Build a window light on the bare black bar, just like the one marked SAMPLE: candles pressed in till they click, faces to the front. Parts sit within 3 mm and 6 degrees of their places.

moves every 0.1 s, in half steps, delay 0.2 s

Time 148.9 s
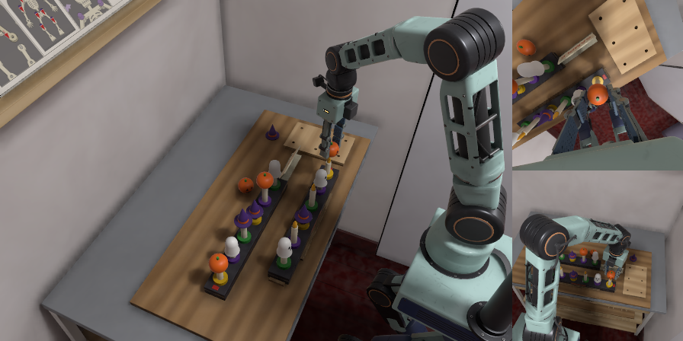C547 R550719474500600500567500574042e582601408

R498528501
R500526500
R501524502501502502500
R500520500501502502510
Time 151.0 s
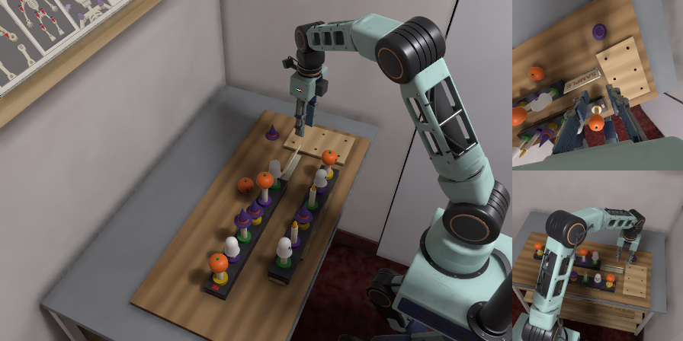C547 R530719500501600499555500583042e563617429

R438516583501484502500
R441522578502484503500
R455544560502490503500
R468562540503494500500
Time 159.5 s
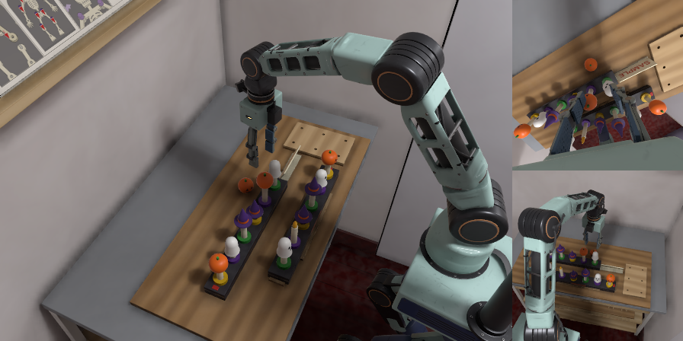C547 R500714462501600500562500578058e562610406

R471594515
R486578508
R496554505
R500524500
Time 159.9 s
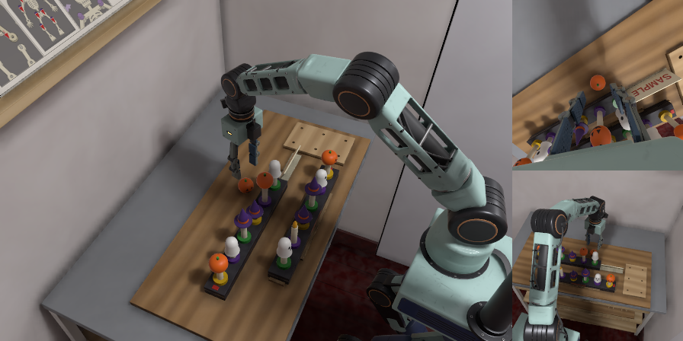C547 R490732466502600499566499575058e548623412

hold
hold
hold
hold
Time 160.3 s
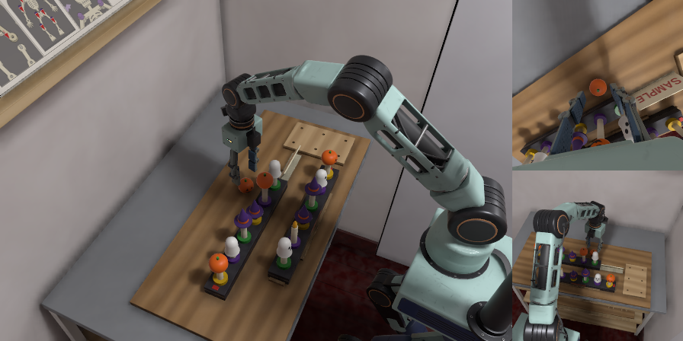C547 R490737467501600500566500575058e546625413

R502512499
R503524500500498500500
R503540500
R501550502501498502500
R500544500
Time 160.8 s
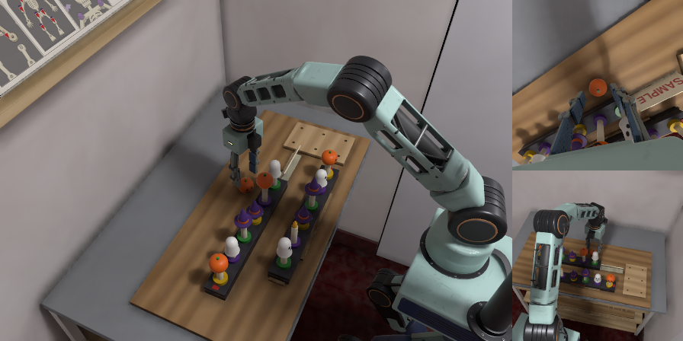C547 R490741467501600500565500576058e545627414

R502530499
R500514500
hold
hold
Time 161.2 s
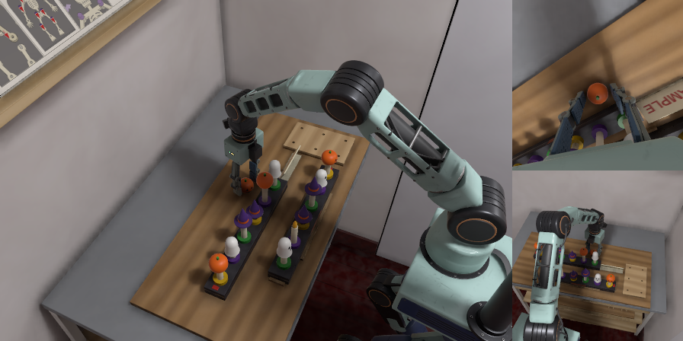C547 R491749467500600500565500576058e543630415

R500498500500500500480
hold
hold
hold
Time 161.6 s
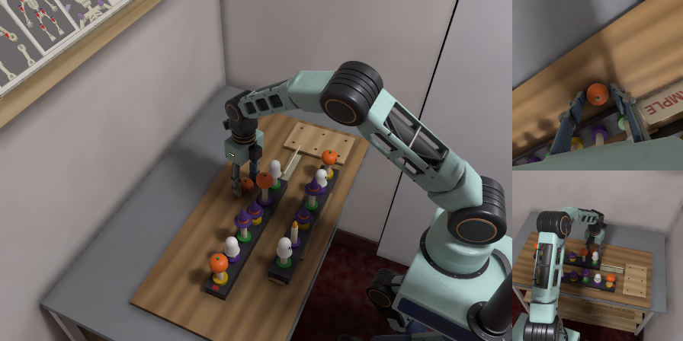C547 R491749467500600500565500576052e543630415

hold
hold
R500500500500500500493
R500500500500500500504
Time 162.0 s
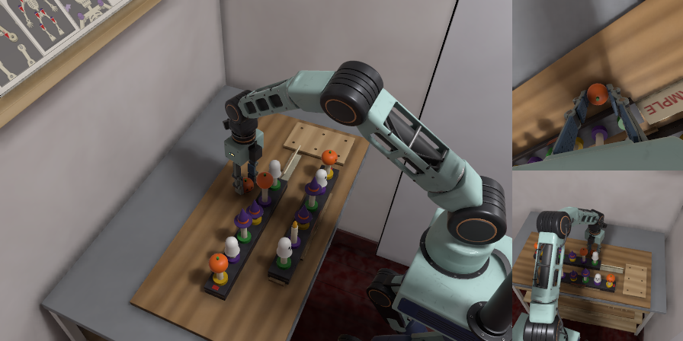C547 R491749467500600500565500576042e543630415

hold
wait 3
R500484500
R500462500
R500430500e518474484
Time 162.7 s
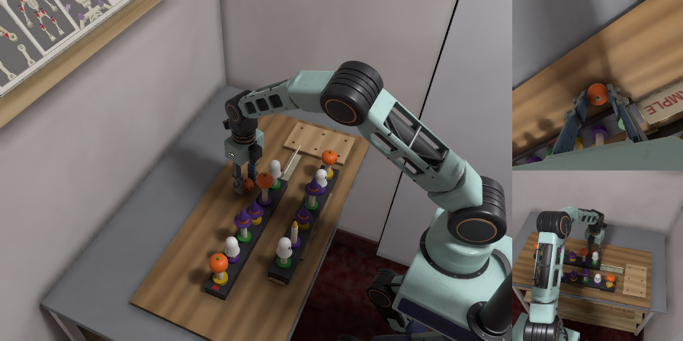C547 R490748467500600500565500576041e544629415

R502406499e524466479
R506394491
R511396481499498498500
R520400464499492498500
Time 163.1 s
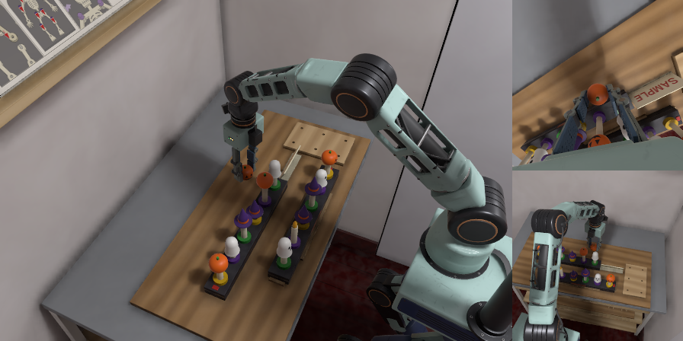C547 R491729466500600501565500576041e549621411

R533414447499486498500
R546432429499478498500
R552452417499470498500
R555468407499466498500
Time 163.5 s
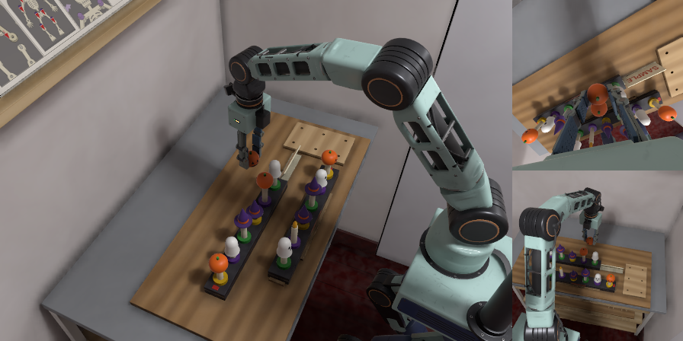C547 R496712458499600501559500581041e558613406

R555476407499466498500
R555480407499466498500
R558482405498466497500
R558486405498466497500
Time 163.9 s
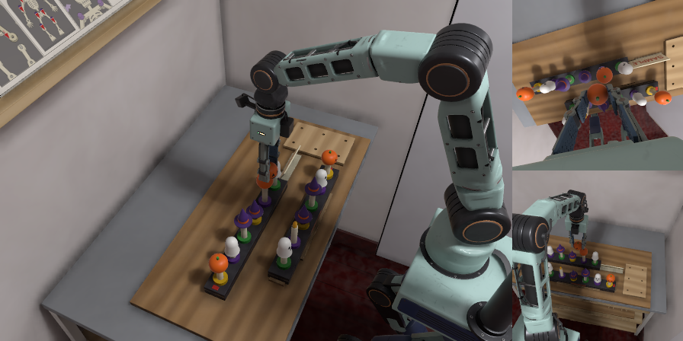C547 R509704436499600501534500594041e581600396

R555496410499468498500
R542528430499478498500
R528558454499490498500
R513562477499496498500
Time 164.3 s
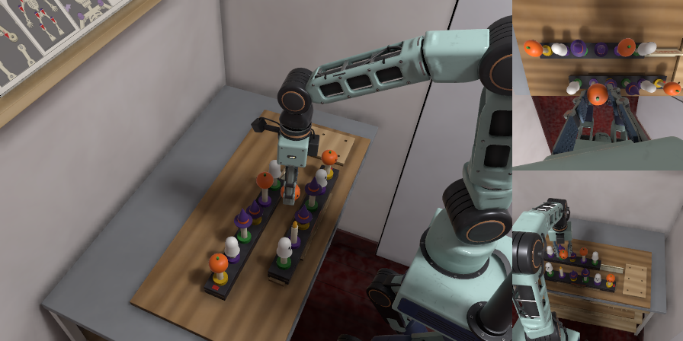C547 R520703419499600501514499599041e595596393

R504544492
R502524499
hold
hold
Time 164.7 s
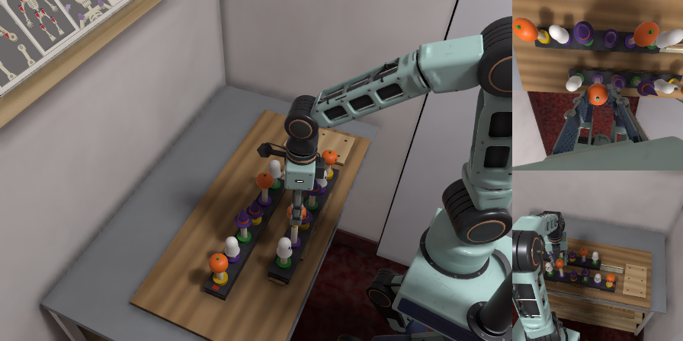C547 R522714414500600500511500599041e593596393

hold
hold
R498512501
R497526502
R497530500
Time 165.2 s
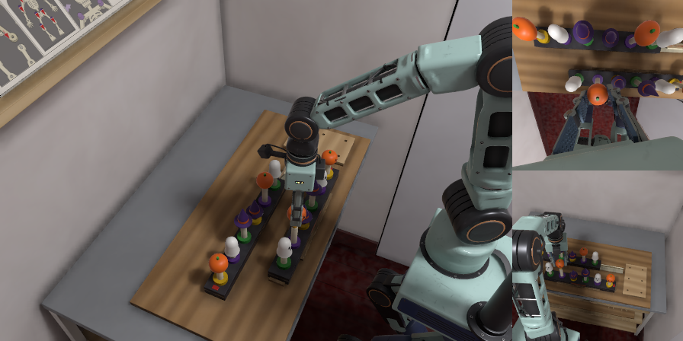C547 R523715414500600500511500599041e593596393

R499526498
R500524500
R501522502500500500510
R500512500
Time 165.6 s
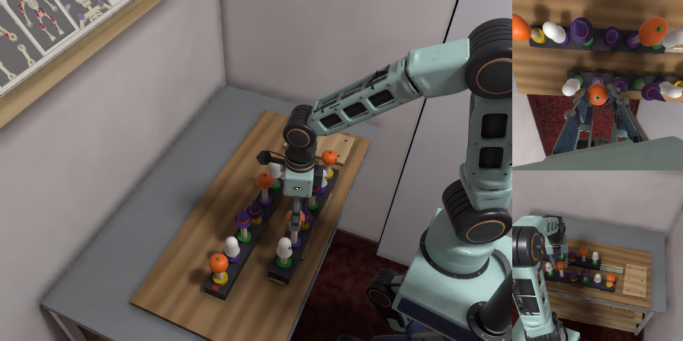C547 R522721414500600500511500599041e588597393

hold
hold
hold
hold
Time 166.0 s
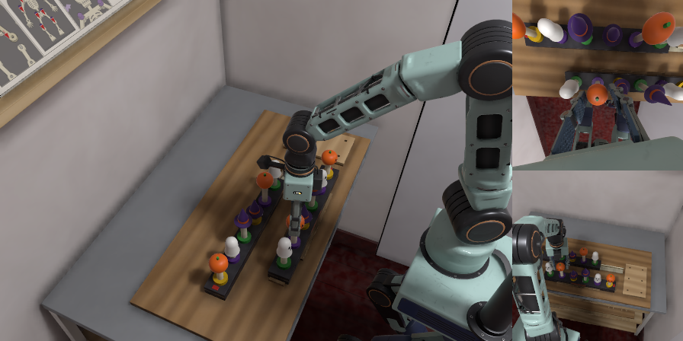C547 R522723414500600500511500599052e587598393

R500488500
R500472500
R503446500
R509428496500500500540
R526422488500500500540
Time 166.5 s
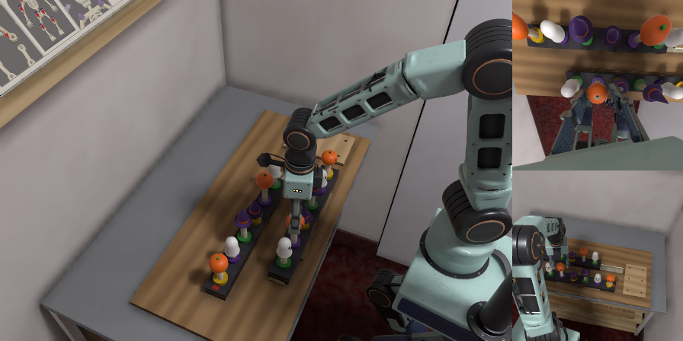C547 R522719414500600500511500599052e592597393

R544426479499498498540
R555434476499500498540
R556444475499500498540e585498513
R543458480499500498540
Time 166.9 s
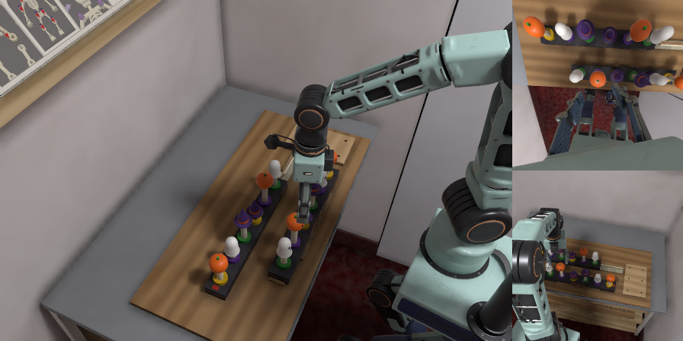C547 R529702411500600500510500599077e609595393

R526476488499500498540
R511490494500500497540
R503496498500500497540
R500500500500500500532
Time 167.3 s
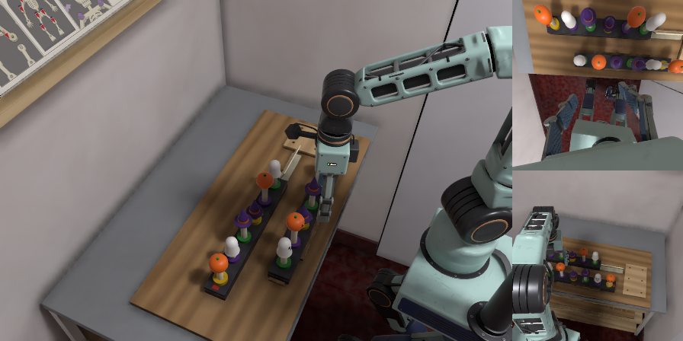C547 R537694408499600500511500599100e619595395

hold
hold
hold
hold
